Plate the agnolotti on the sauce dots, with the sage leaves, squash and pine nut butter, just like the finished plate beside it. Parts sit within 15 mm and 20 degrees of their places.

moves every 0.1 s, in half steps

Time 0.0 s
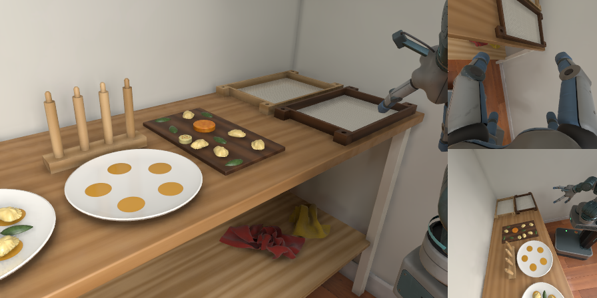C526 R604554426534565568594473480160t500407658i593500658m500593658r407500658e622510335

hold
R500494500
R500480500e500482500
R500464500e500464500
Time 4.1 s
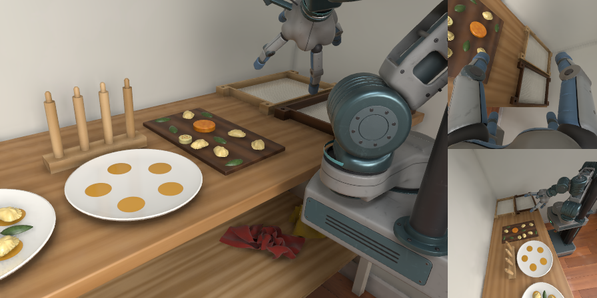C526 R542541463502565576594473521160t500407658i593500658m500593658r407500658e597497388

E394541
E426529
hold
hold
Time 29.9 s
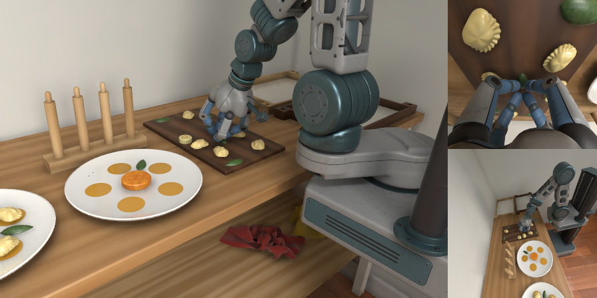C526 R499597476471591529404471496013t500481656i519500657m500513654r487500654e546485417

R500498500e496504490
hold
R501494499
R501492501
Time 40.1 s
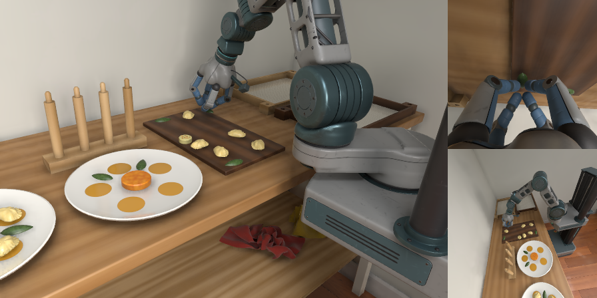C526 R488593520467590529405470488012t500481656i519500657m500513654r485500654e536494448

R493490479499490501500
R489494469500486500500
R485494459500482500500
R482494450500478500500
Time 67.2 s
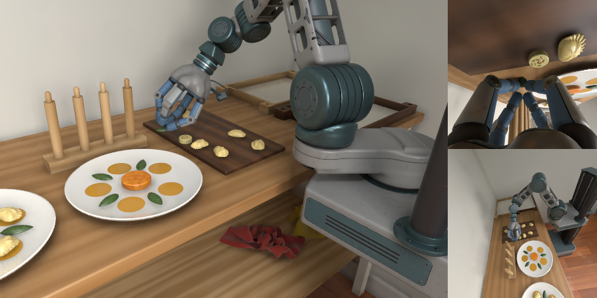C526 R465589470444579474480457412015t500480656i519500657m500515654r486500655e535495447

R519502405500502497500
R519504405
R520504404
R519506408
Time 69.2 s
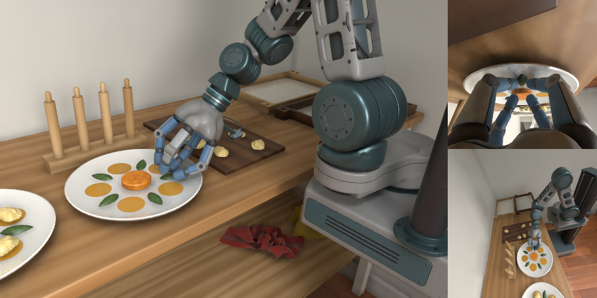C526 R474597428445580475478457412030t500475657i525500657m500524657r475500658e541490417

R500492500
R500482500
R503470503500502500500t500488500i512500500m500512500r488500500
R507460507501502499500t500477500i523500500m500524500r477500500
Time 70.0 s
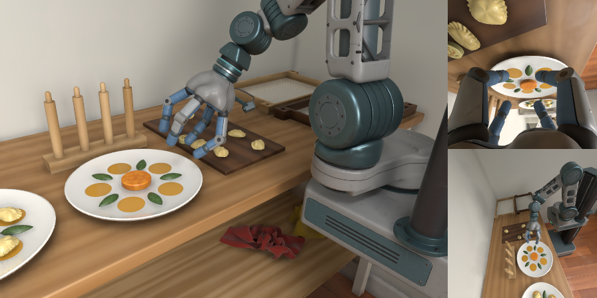C526 R480584435447583480471461413076t500452658i547500658m500548657r453500658e549485409

R558484572503514486500
R555498570503514486500
R546510558504510487500
R535520547504508490500
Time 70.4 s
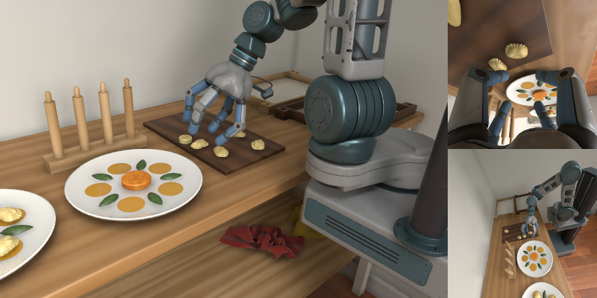C526 R492583450454588488459467415077t500452658i547500658m500548657r452500658e550485409

R524524530501506493500
R513522516
R506516506
hold
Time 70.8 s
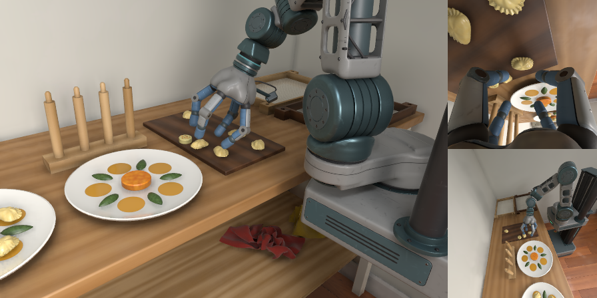C526 R494587453456589489456468416077t500452658i547500658m500548657r452500658e549485413

hold
hold
R501516501500502500500
R501530501500504500500
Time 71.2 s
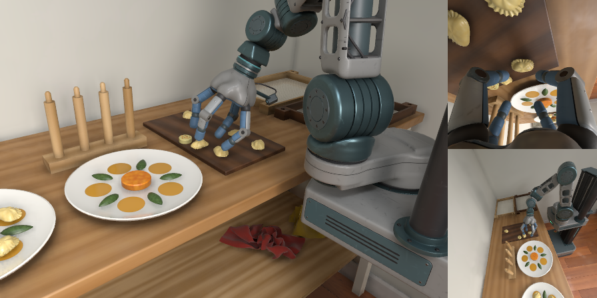C526 R495589454456589489456468416077t500452658i547500658m500548657r452500658e549485414

R501532501
R500526500t500505500i495500500m500495500r505500500
R504520501
R508516503t500510500i489500500m500490500r511500500
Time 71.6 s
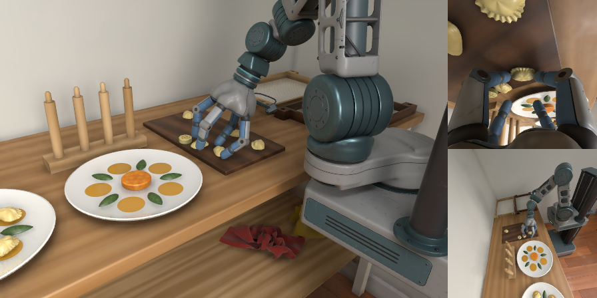C526 R495595454456589489455468417069t500456658i544500658m500545657r456500658e548486418

R511510503t500512500i488500500m500488500r512500500
R510506501t500512500i488500500m500488500r512500500
Rt500503499i496500499m500496499r504500499
Rt500504498i493500498m500495498r506500498
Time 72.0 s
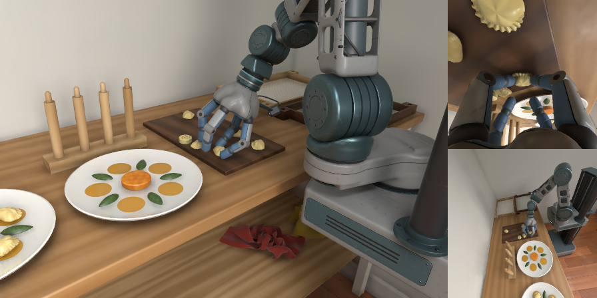C526 R497596454456589489455468417048t500467658i534500658m500534657r467500658e548486419

R501500501t500504498i493500498m500495498r505500498
Rt500505499m500495499r505500499
hold
Rt500502500i497500499
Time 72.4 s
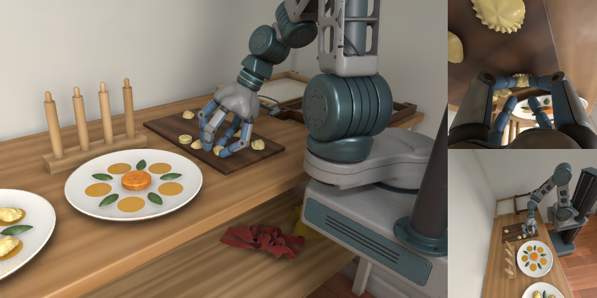C526 R497596454456589489455468417040t500469656i530500657m500529656r472500656e548486419

hold
hold
R500496500
R500490500
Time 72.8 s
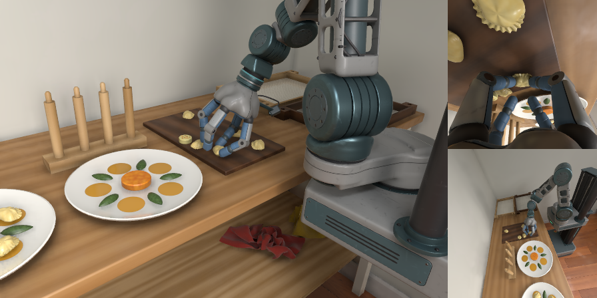C526 R497595454456589490455468417040t500469657i530500657m500529656r472500656e548486418

R500480500
R499470499i497500499
R493458490500504500500
R486452477500508500500
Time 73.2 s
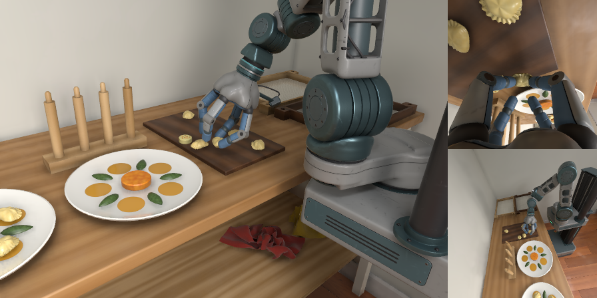C526 R496589454456589490454468417040t500469657i530500657m500529656r472500656e549485413

R471454453500514500500
R455462432499522501500
R445474416499526501500
R441488409500530503500
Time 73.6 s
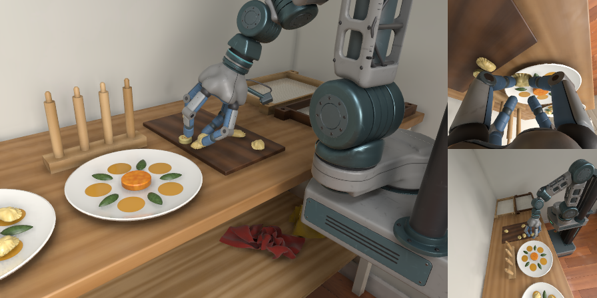C526 R486581439454589498441468426040t500469657i530500657m500529656r472500656e555484398

R440504408500530503500
R442516411500530503500
R449530423501526501500
R458542435501522501500
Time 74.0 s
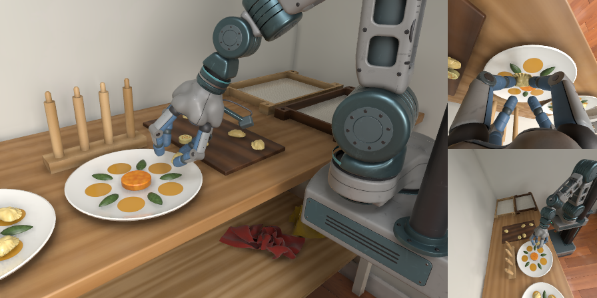C526 R475586421454588507428467439040t500469657i530500657m500529656r472500656e557484392

R472548457500516500500
R486548477
R496538493e473510501
R500528500
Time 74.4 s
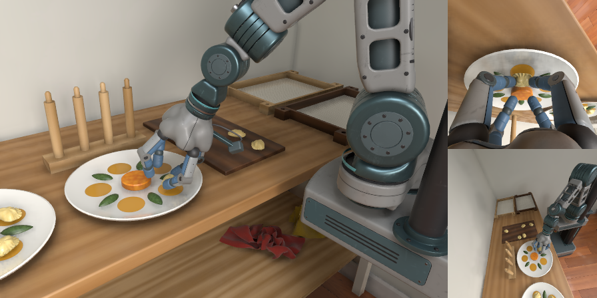C526 R472594417455589509424467443040t500469657i530500657m500529656r472500656e550486392

R503516500500500503500
R500510503
R497502503500502500500t500499500i500500499m500502501r497500501
R494496500t500496500i505500500m500506501r493500501
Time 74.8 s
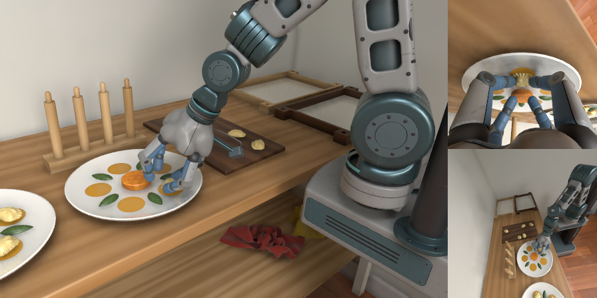C526 R472596417454588510424467444042t500468657i531500657m500529656r471500656e548487393

R492492503t500486501i514500501m500516502r483500502
R492492503t500487500i514500501m500515501
Rt500489500i512500500
Rt500496500i505500500r495500500
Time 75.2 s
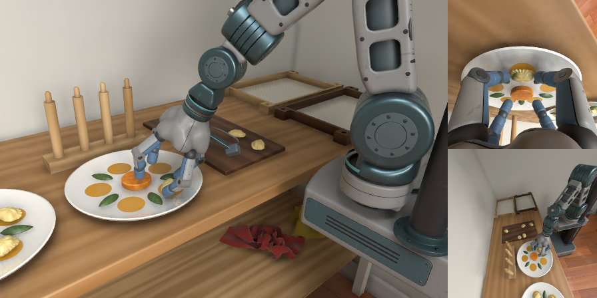C526 R470595417454588510424467444071t500454657i545500657m500544657r456500658e548487393

R500500500t500499500
Rt500501500
hold
R500494500
R500482500
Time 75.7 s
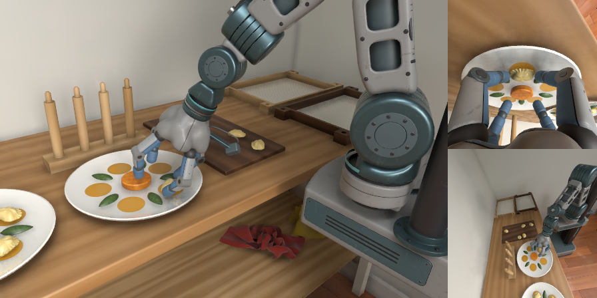C526 R470594417454588510424467444072t500454657i546500657m500545657r455500658e548487393

R500468506t500501500i498500500m500498500r503500499
R501460513t500503499i495500499m500495499r506500498
R501456533500504500500t500501500i498500500m500498500r503500500
R503454554500506500500t500503499i496500499m500496499r504500499
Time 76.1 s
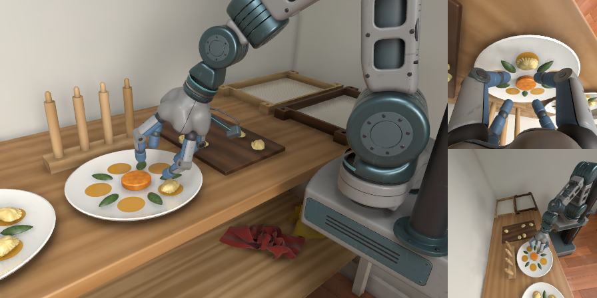C526 R470587420454588510424467445067t500456657i543500657m500542657r459500657e553485392

R502460576500508500500t500500501i499500500m500499500r500500501
R502470591500510500500t500502500i496500500m500496500r503500500
R504480600501512501500t500500501i499500500m500499500r501500500
R504486603500512503500i501500501m500502501r498500501
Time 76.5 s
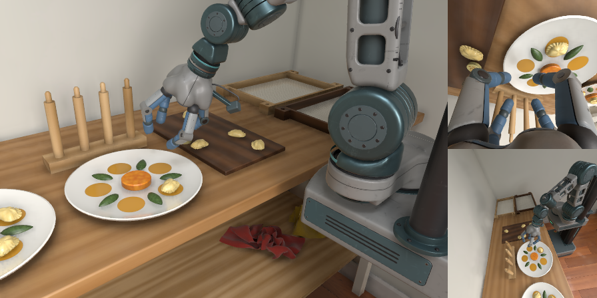C526 R471580441454588514420466451063t500457657i540500657m500540657r461500657e552485396

R504494603499512501500
R505502605500512500500
R505510599501512501500m500501500
R504514592501512501500r499500500
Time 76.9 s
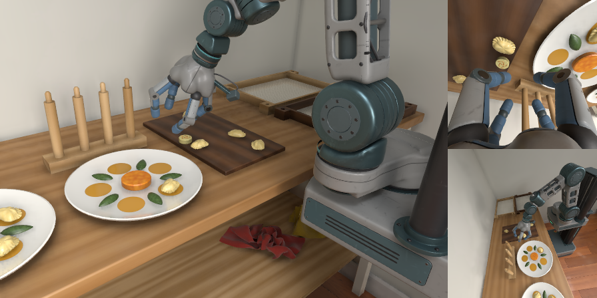C526 R472581462455588518416466458066t500457658i542500658m500542658r458500658e546486407

R504520578501510501500
R501526561501508501500
R501526538
R500522520500502500500
